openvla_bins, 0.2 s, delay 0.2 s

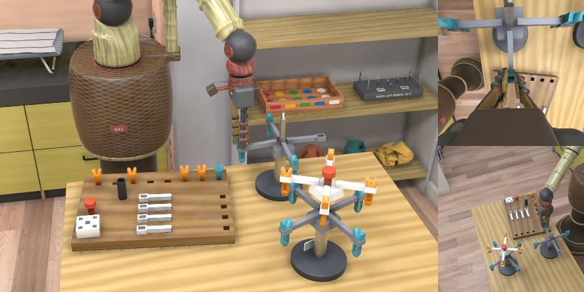R 64 -19 1659, 3 84 54, 21 52 -83, 13. Camera 1059, 0 -84 -54

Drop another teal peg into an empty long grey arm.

128 128 128 128 128 128 51
